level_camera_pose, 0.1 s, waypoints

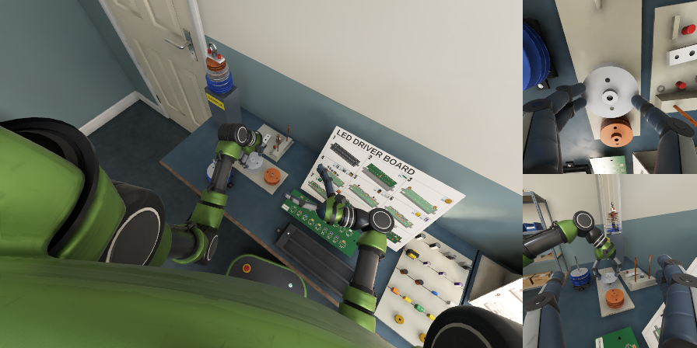R 139 627 295, -62 0 78, 78 0 62, 126, tips 0 -75 146, 12 74 147, -12 74 147. L -36 783 478, 0 100 0, 78 0 63, 63, tips 0 39 145, 12 -41 147, -12 -41 147. Camera 848, 0 89 46, 100 0 0
R535657324438500578578500562126t500500500i500500500m500500500 L491696370500600500578500563063t500500500i500500500m500500500

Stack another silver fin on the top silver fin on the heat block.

L488685370499600501577500563048t500493499i500506500m500505500
